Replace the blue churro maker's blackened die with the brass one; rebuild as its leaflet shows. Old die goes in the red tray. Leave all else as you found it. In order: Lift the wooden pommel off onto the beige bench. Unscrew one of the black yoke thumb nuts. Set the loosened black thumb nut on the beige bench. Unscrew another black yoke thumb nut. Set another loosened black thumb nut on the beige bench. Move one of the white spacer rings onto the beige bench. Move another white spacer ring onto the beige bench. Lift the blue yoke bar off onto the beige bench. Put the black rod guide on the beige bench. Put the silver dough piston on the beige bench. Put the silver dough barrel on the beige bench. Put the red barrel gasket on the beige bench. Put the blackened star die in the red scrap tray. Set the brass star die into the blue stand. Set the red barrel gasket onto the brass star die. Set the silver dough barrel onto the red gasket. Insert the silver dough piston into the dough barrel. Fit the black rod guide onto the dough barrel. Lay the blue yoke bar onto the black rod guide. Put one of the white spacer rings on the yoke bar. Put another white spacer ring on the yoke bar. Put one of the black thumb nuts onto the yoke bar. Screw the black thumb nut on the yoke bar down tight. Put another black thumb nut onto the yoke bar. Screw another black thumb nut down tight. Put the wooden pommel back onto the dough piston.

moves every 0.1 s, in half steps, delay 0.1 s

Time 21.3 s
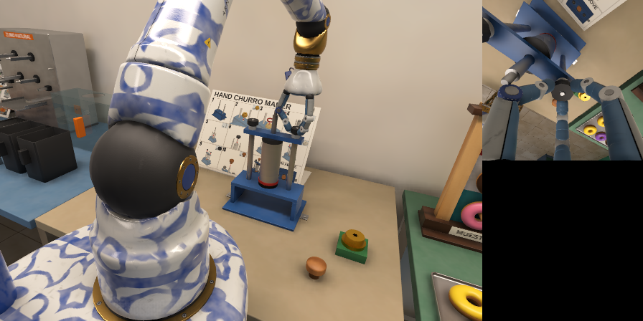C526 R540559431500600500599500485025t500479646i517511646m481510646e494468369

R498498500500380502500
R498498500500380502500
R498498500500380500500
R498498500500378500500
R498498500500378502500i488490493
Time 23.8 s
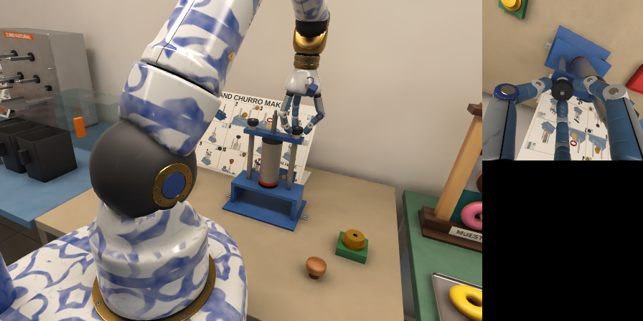C526 R540558430500600501420499560034t500475646i521512646m478512645e506467361

R500498500498622500500
R500498500500620500500
R500500500500620498500
R500500500500620500500
R500500500500620500500
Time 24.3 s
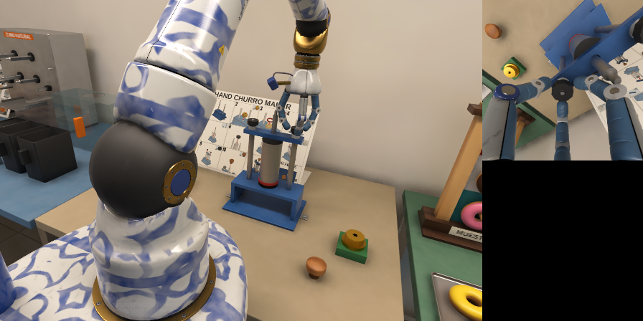C526 R540558431500600500519500598037t500474647i523513647m477513646e501467364

R500500500500620500500
R500500500500620500500
R500498500498620500500
R500498500498622500500
R500500500500620498500
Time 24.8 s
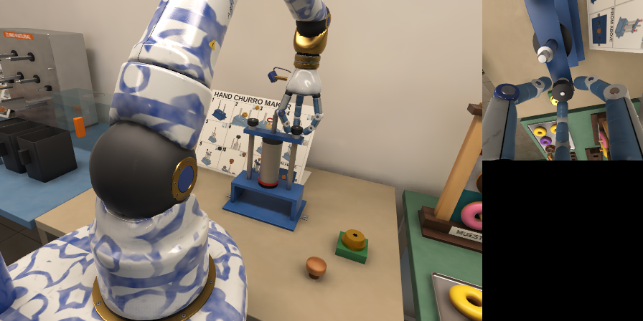C526 R540558431500600500597500526037t500474647i523513647m477513646e496467368

R500500500500620498500
R500500500500620500500
R500500500500620500500
R500500500498620500500
R500500498498618500500t500503500i497498500m502499500
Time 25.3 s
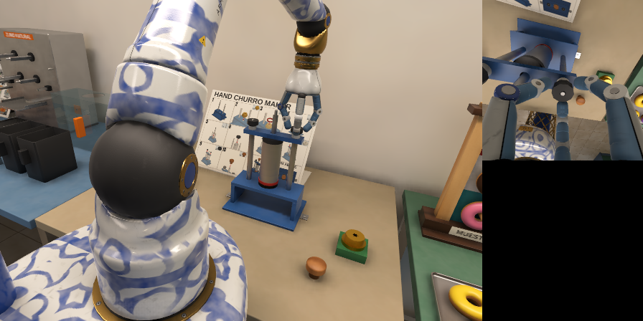C526 R540558431500600500565501424037t500474647i523513647m477513646e491468371

R500500500498610500500t500506500i495497500m504498500
R500500500500596500500
R500498500500560498500t500506500i495497500m504498500
R500500500500518500500t500501499i498499499m500499500
R500500500500466500500t500505498i493497497m505496498
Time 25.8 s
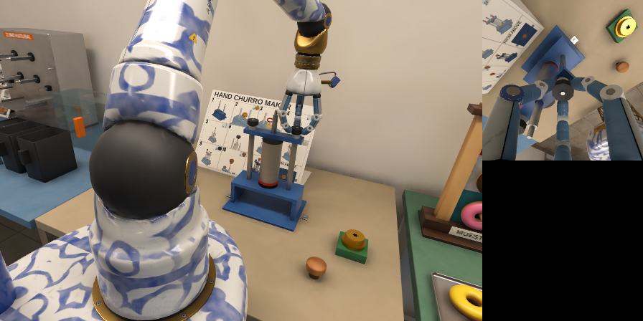C526 R540558431500600500481500402028t500479647i520511647m480512647e486470375

R500500500500422500500t500509496i488494494m510493495
R500500500500396500500t500512495i486491493m514492493
R500498500500384500500t500511495m514494493
R500498500502380500500i488490493
R500498500502380500500
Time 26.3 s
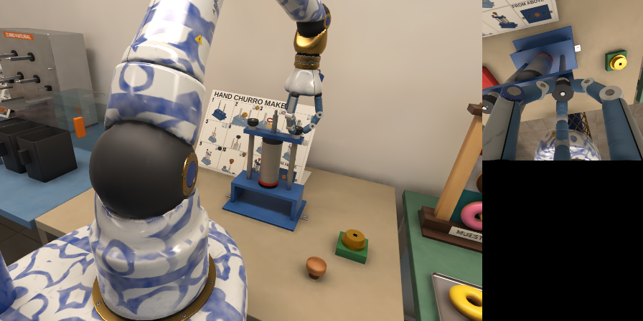C526 R540558431500600500548500412025t500480646i517512646m481510646e490469372

R500498500500380500500
R500498500500380500500
R500498500502380500500
R500498500502380502500
R500498500500380502500
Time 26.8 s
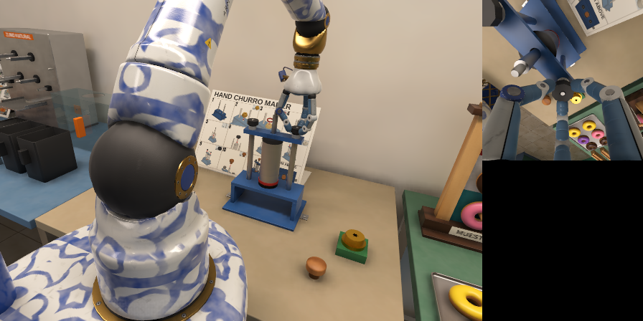C526 R540558431500600500600500505025t500480646i517511646m481510646e495467368

R500498500500378500500
R500498500500378500500
R500498500500380500500
R500498500500380500500i489490493m513494494
R500498500500380502500
